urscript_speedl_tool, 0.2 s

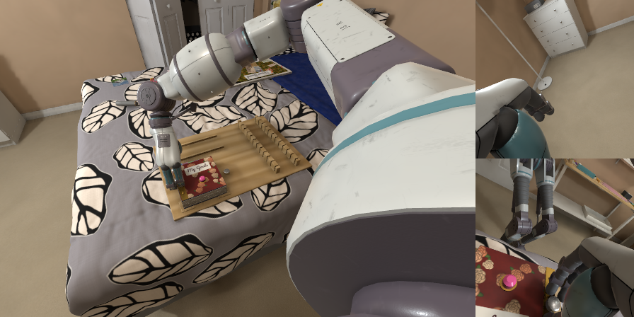R -194 530 444, 0 100 -1, 14 -1 -99, 25, tips 21 35 153, 33 80 154, 9 81 154. L -712 226 -61, 0 100 0, 87 0 -50, 119, tips 22 14 152, 30 -130 154, 6 -130 154. Base. Head -60 45. Camera 1300, 0 71 71, 100 0 0

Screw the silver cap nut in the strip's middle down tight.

speedl(in_tool([-0.003, 0.001, 0.003, -0.04, 0.01, -2.21]), a=5) # right
rq_move(201) # right
set_thumb([0.000, 0.000, 0.000]) # right
set_index([0.000, 0.000, 0.000]) # right
set_middle([0.000, 0.000, 0.000]) # right
speedl(in_tool([0.000, 0.000, 0.000, 0.00, 0.00, 0.00]), a=5) # left
rq_move(0) # left
set_thumb([0.000, 0.000, 0.000]) # left
set_index([0.000, 0.000, 0.000]) # left
set_middle([0.000, 0.000, 0.000]) # left
set_base([0.000, 0.000, 0.00])
set_head([0.00, 0.00])
